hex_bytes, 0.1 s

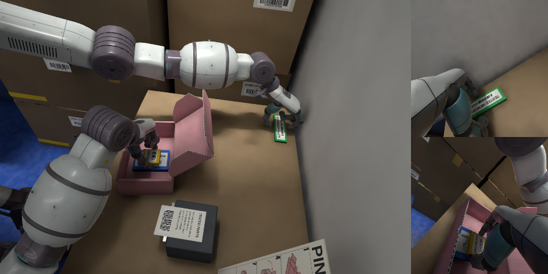R -138 626 495, 20 98 -4, 22 -1 97, 33, tips 20 20 153, 22 92 155, 9 56 78. L 313 663 673, 2 100 -2, -99 2 14, 37, tips 22 -18 143, 22 -97 146, 9 -54 93. Base. Camera 1415, 4 74 67, 100 -5 0

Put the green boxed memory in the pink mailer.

7FF801806800800800D6C8057C58077F883A8068008008008007FF82E800800800D8A8027F47F480180C7F58008067F3800800800
